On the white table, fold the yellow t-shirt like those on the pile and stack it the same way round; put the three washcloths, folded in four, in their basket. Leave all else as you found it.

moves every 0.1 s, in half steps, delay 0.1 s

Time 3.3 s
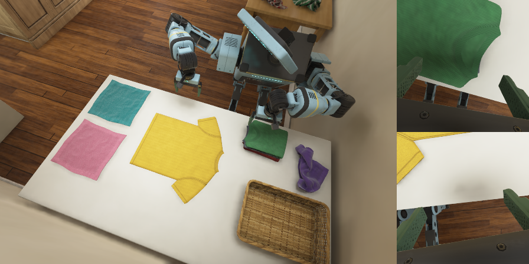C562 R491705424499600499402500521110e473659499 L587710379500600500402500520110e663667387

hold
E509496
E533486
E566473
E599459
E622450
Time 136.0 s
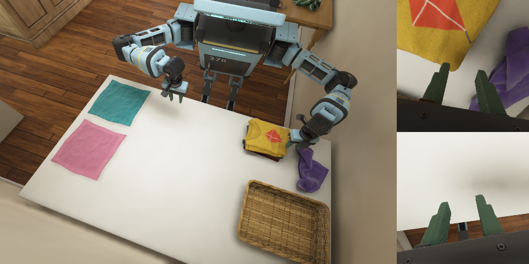C562 R477698405500600500403500525037e416657449 L622709351500600499600500497038e669661411

L518508508502472500500
L518508508502470500500
L519508510500470500500
L519508510500470500500
L521508510500470502500
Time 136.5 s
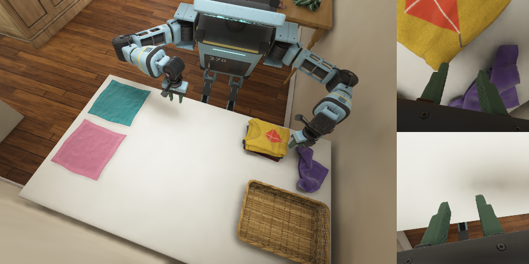C562 R477698405500600500403500525037e416657449 L627711353500600500597500524041e673662415

L521508510500468500500
L521508510500468500500
L521508510500468500500
L519508510500470500500
L519508510500470500500e512494516
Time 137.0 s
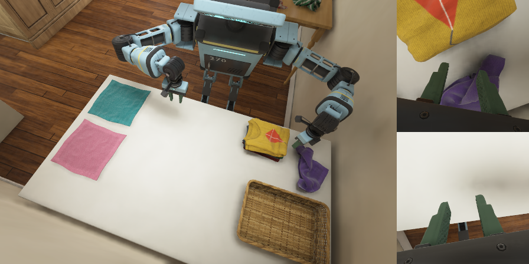C562 R477698405500600500403500525037e416657449 L632713356500600500586500552041e676663419

L521508510500470500500
L521508510502470500503
L520508508502470500500
L518508508500470500500
L518508508500472500500
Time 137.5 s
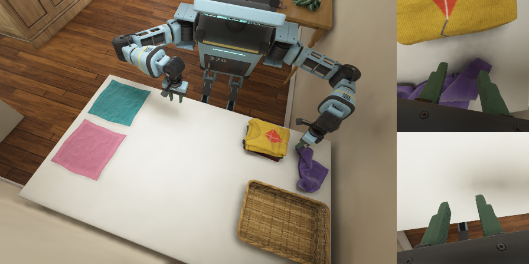C562 R477698405500600500403500525037e416657449 L638715359500600500567500574044e679662423

L518508508500472500500
L516506509500472500500
L516506509500474500500
L516506509500476500500
L516506507500476500500
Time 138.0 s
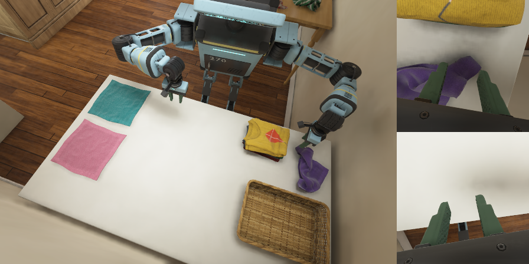C562 R477698405500600500403500525037e416657449 L642717361500600500546500589044e681662428

L516506507500478502500
L514506507500480502500
L511506506500480500500
L511504506500482500500
L507502503500490500500
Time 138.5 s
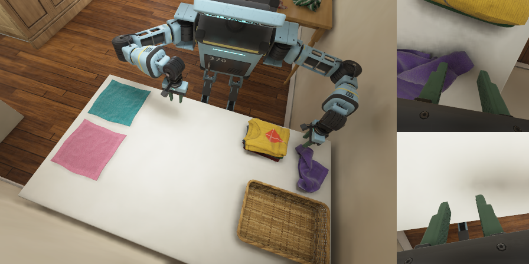C562 R477698405500600500403500525037e416657449 L646719363500600500526500596044e683662431

hold
hold
L505508503
L508516507
L510520508
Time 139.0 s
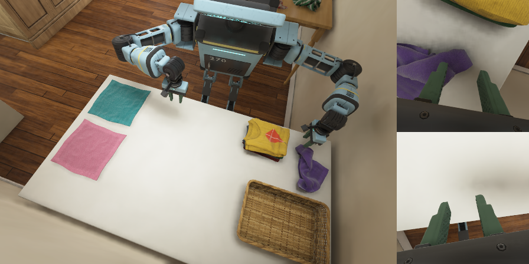C562 R477698405500600500403500525037e416657449 L648720364500600500522500598044e684662432

L510522508500500500497
L512524508
L510526508
L510530506
L507530505
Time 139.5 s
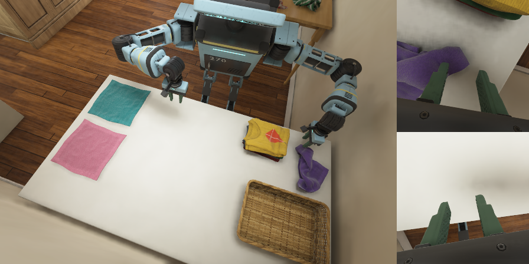C562 R477698405500600500403500525037e416657449 L650726366500600500522500598041e685663434

L505530503
L502530502500500500497
L500530500
L500528500
L500526498
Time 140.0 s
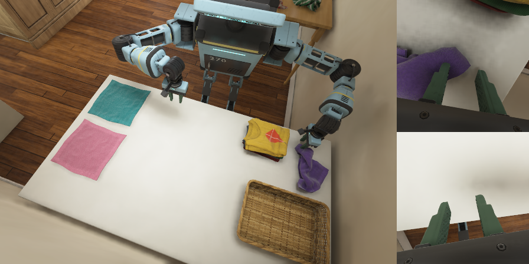C562 R477698405500600500403500525037e416657449 L652734367500600500522500598038e685664435

L499524496
L499524496
L499520496
L500512498
hold
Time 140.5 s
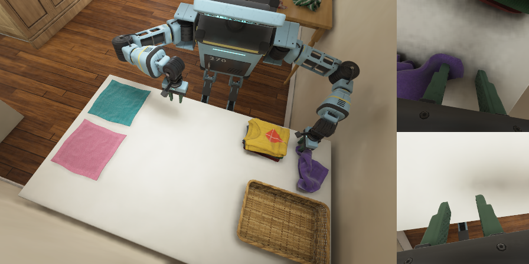C562 R477698405500600500403500525037e416657449 L651740366500600500522500598037e684666433

hold
L500508498502500500496
L499508496502500500491
L499508496
L500508498504500499495
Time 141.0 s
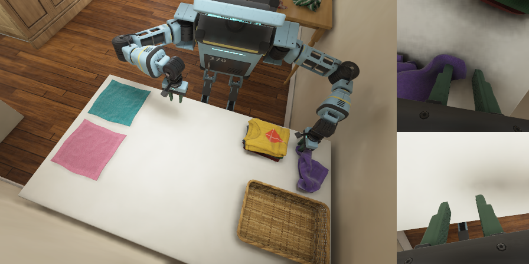C562 R477698405500600500403500525037e416657449 L651740365500600499522501598028e684666433

L499508496
L499508496502500500495
L499508494
L499508496502500500495
L499508494
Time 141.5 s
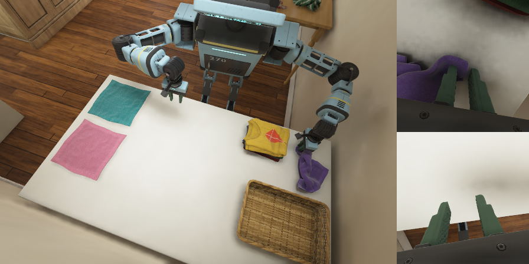C562 R477698405500600500403500525037e416657449 L651740364500600499522501598018e683666431

L499508496502500500496e496496491
L499508494
L499508496502500500495
hold
hold
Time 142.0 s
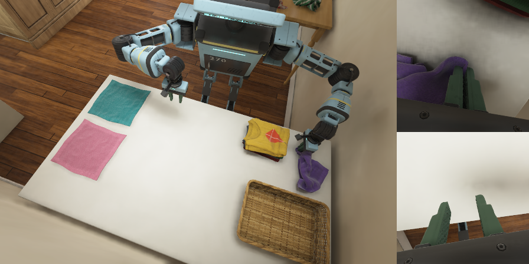C562 R477698405500600500403500525037e416657449 L650740362499600500522501598003e682666430

hold
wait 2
L503492495
L504476491
L505464487
L505458487
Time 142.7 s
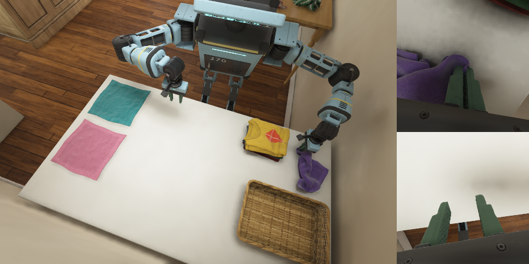C562 R477698405500600500403500525037e416657449 L651737361500600500522500598003e682665429

L503454487
L503454487
L503452487
L503450487
L504446489
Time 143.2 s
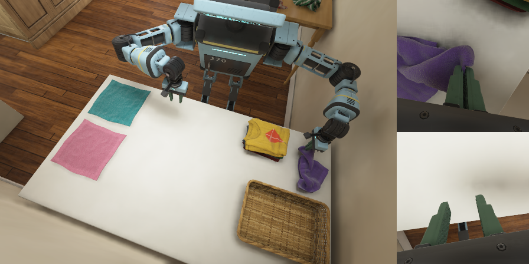C562 R477698405500600500403500525037e416657449 L652724357500600500522500598003e682663428

L502444489
L500444490494500499500
L497442488486500501500
L497440488482500504500
L497438488483500506500
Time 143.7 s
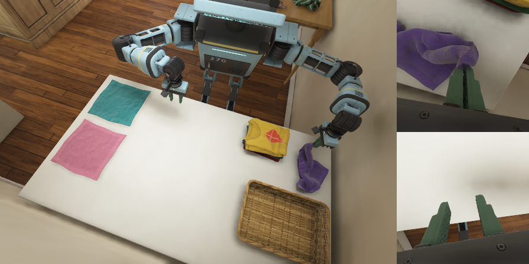C562 R477698405500600500403500525037e416657449 L652709354499600493522507597003e682661428

L497436488482500504500
L495434487480500504500
L497434488480500504500
L498434490480500504500
L498432490480500504500
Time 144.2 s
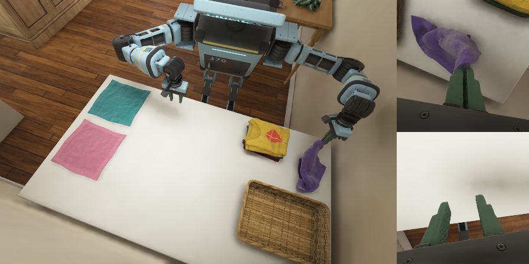C562 R477698405500600500403500525037e416657449 L651689350495597474521526594003e684658432

L498432490480500504500e506486509
L498434492482500504500e504486507
L498434492480500504500e503490505
L499434494481502508500e502494508
L497432497482502510500e502494510
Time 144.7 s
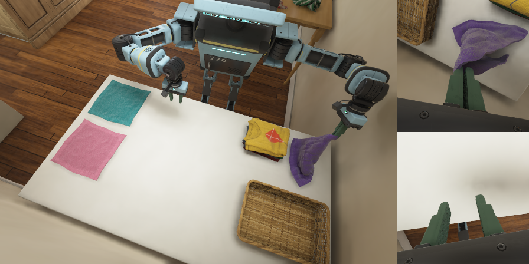C562 R477698405500600500403500525037e416657450 L651670348490590458520543588003e685655434

L494434499482502512500e502492508
L492436500482502512500e501492506
L490436500484502512500e501492504
L488438501484502512500
L486440501485502514500
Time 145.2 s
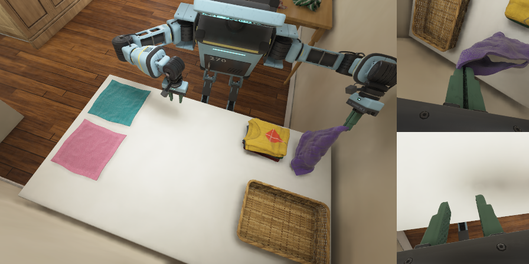C562 R477698405500600500403500525037e416657449 L649654348481582446516557581003e685653435

L486442501485502514500
L486442503484502512500
L487444505486502509500
L487446505486502511500
L487450505486502511500
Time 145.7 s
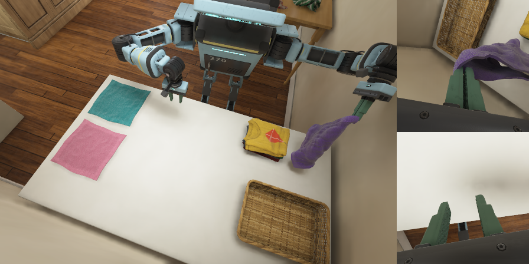C562 R477698405500600500403500525037e416657449 L645638349471571435510569571003e685652435

L487454505488500509500
L487456505488500509500
L487456505488502509500
L489462506490502508500
L495476503
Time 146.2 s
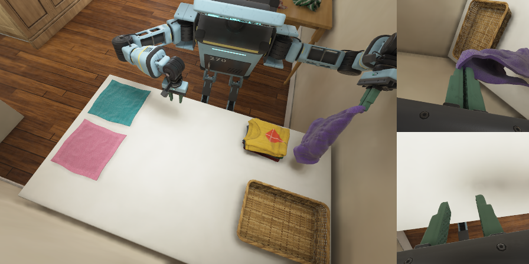C562 R477698405500600500403500525037e416657449 L641626350465560428505578563003e684651435

hold
hold
hold
hold
hold
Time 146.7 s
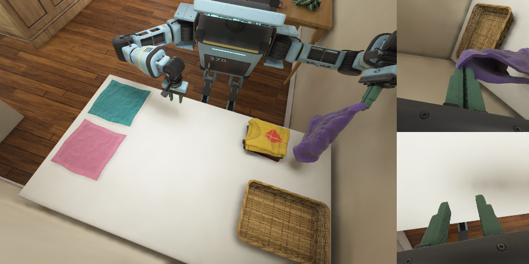C562 R477698405500600500403500525037e416657449 L641624350464559428504579562003e684650434

hold
L502500500
hold
hold
hold
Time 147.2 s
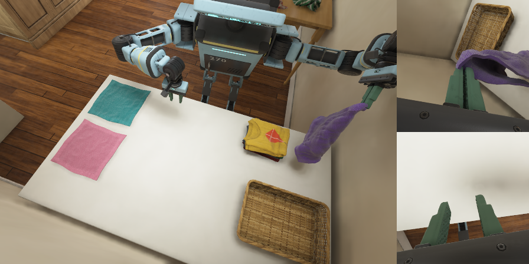C562 R477698405500600500403500525037e416657449 L641624350464559428504579562003e684650434

hold
hold
hold
hold
hold
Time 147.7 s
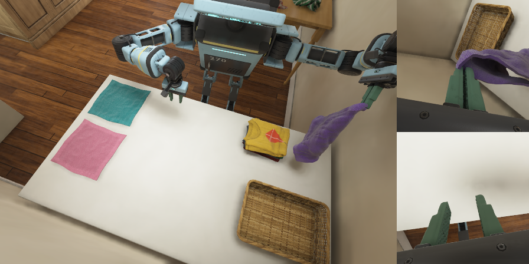C562 R477698405500600500403500525037e416657449 L641624350464559428504579562003e684650434

hold
hold
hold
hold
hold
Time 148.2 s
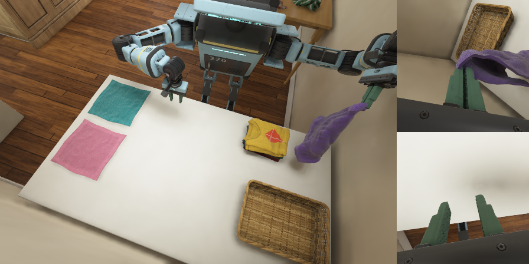C562 R477698405500600500403500525037e416657449 L641624350464559428504579562003e684650434

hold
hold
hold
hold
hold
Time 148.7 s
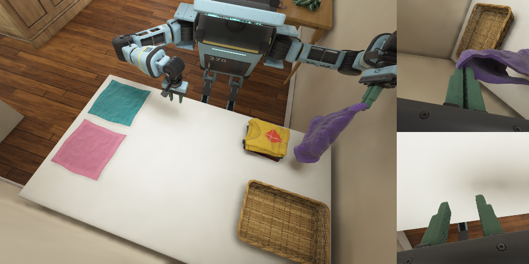C562 R477698405500600500403500525037e416657449 L641624350464559428504579562003e684650434

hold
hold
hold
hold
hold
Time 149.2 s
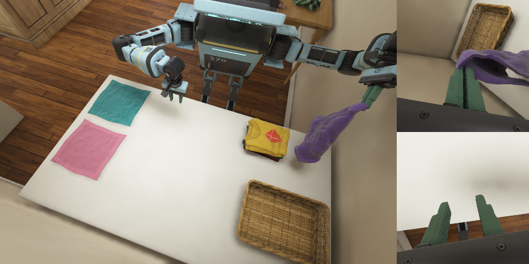C562 R477698405500600500403500525037e416657449 L641624350464559428504579562003e684650434

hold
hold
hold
L496498501
L486496501
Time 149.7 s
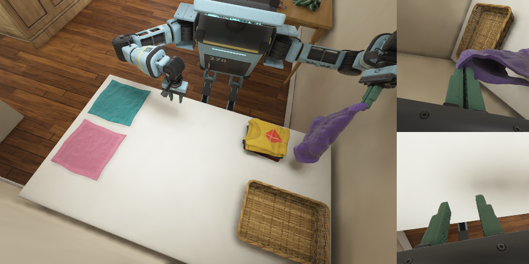C562 R477698405500600500403500525037e416657449 L641624350464559428504579562003e684650434

L471492500
L464490502
L460490503e491488486
L457490501e491486488
L457490501e491488486
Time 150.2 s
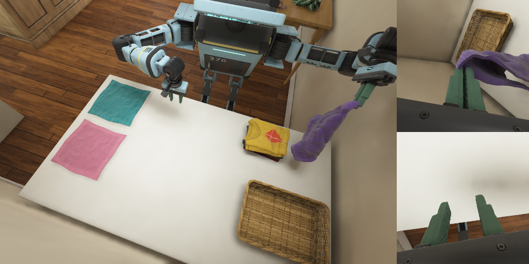C562 R477698405500600500403500525037e416657449 L632622350464559428504579562003e682648431

L453490502e487492478
L451492502e484492475
L449494503e485488479
L447494503
L446494506
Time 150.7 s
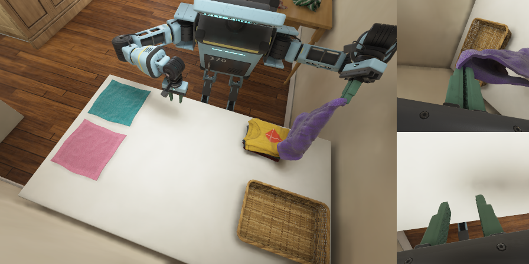C562 R477698405500600500403500525037e416657449 L619620351464559427504579562003e678645425

L444498506
L442498507503504503500
L440500507506506509500
L441502509506506511500
L441502509506506509500
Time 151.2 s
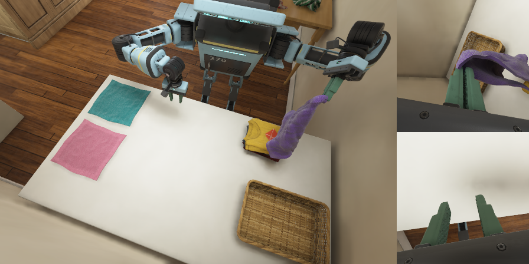C562 R477698405500600500403500525037e416657449 L603619353460559430502577564003e673642418

L441502509508506508500
L439502509508506510500
L441502509506506511500e480490482
L443504510506506509500e478488482
L445504510506506509500e478490482
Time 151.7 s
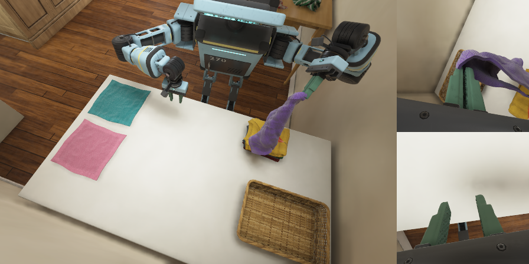C562 R477698405500600500403500525037e416657449 L585620355450560437499572569003e666639411

L443506510508506508500
L447506510506506509500
L451506509506504509500
L451506511506504509500
L453506510506504507500
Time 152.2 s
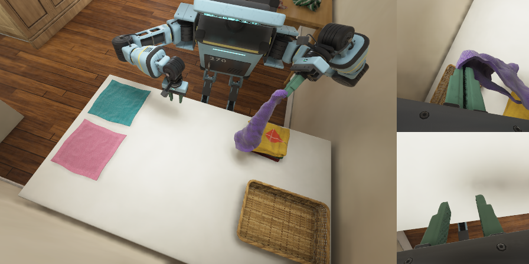C562 R477698405500600500403500525037e416657449 L572622358443559443497568573003e661638407

L455508510506504507500
L459508509506504507500
L461508509506504507500
L467508507505504505500
L479506505
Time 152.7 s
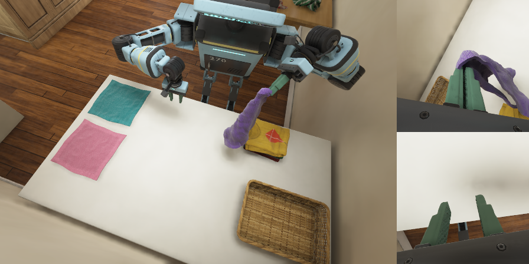C562 R477698405500600500403500525037e416657449 L561624360437558448496564577003e655638403

hold
hold
hold
hold
hold
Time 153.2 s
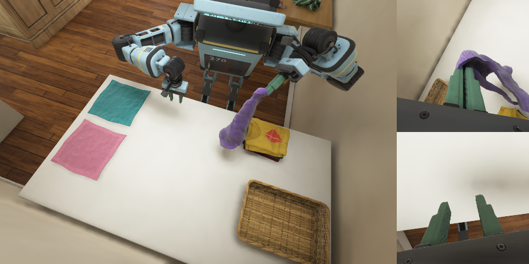C562 R477698405500600500403500525037e416657449 L559624361437558449496563577003e654638402

E502493
E509470
E519440
E528416
E530411
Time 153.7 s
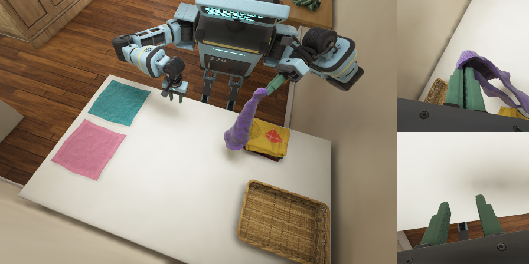C562 R477698405500600500403500525037e416657449 L559624361437559449496563577003e654638402

E524429
hold
hold
hold
hold
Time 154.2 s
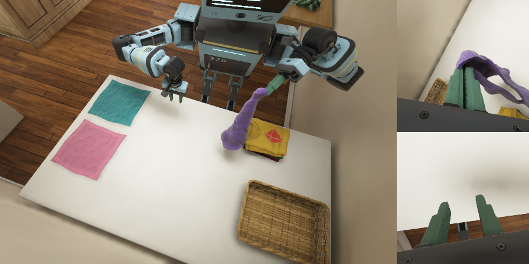C562 R477698405500600500403500525037e416657449 L559624361437558449496563577003e654638402

hold
hold
hold
hold
hold
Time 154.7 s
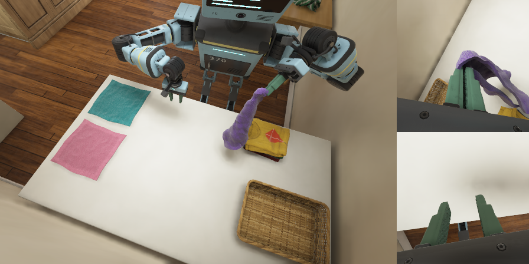C562 R477698405500600500403500525037e416657449 L559624361437558449496563577003e654638402

hold
hold
hold
B500499500
B501495498
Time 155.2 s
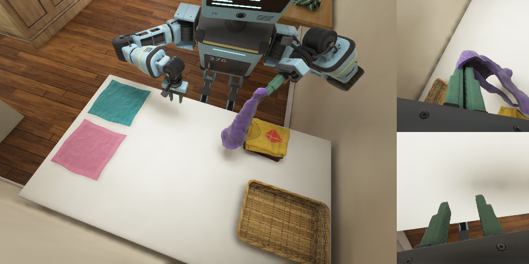C562 R477698405500600500403500525037e416657449 L559624361437558449496563577003e654638402

B502489495
B502482492
B503475490
B503470488
B504468487
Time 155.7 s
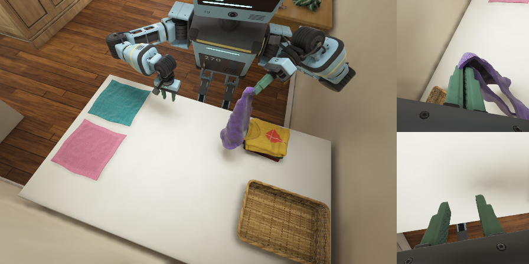C562 R465698408500600500404500528037e408657453 L547624361435558451498563577003e644638400

B504467487
B504467487
B504470488
B503473489
B502479491
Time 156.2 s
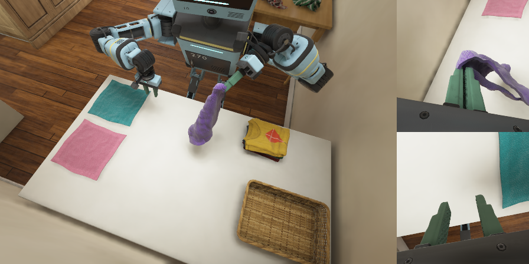C562 R443698414500600500405500532037e388657462 L522624364433559454502563577003e621638397

B502485494
B501492497
hold
hold
hold
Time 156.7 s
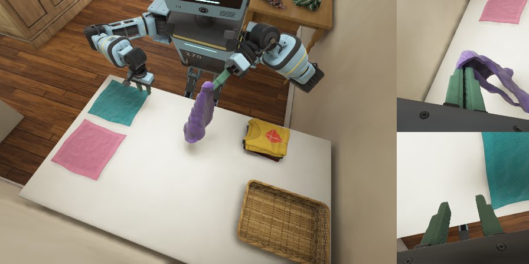C562 R436698416500600500406500534037e380657466 L514624365433559455503563577003e612638397

hold
hold
hold
hold
hold
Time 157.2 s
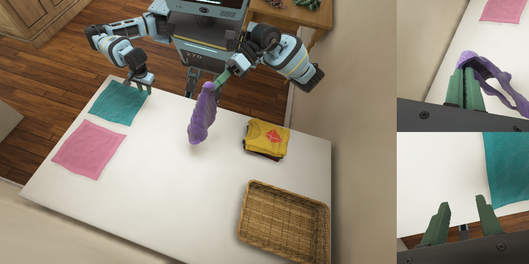C562 R437698416500600500406500534037e380657466 L514624365433558455503563577003e613638397

hold
hold
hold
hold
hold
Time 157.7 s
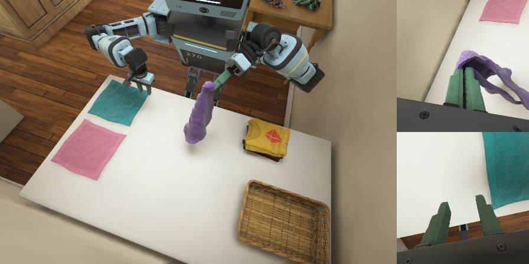C562 R437698416500600500406500534037e380657466 L514624365433558455503563577003e612638397

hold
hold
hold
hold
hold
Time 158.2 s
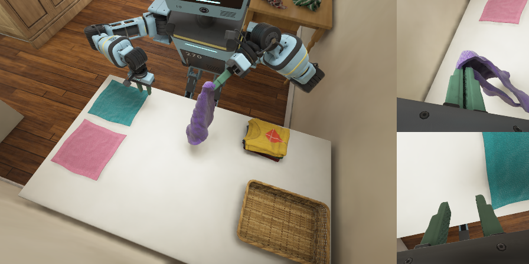C562 R437698416500600500406500534037e380657466 L514624365433558455503563577003e612638397

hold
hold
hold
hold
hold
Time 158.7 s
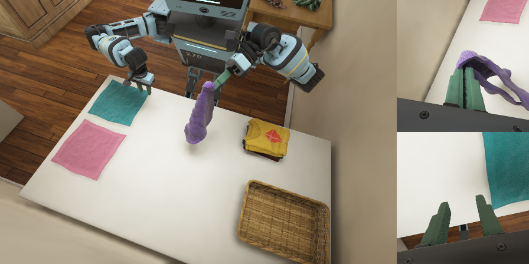C562 R437698416500600500406500534037e380657466 L514624365433558455503563577003e612638397

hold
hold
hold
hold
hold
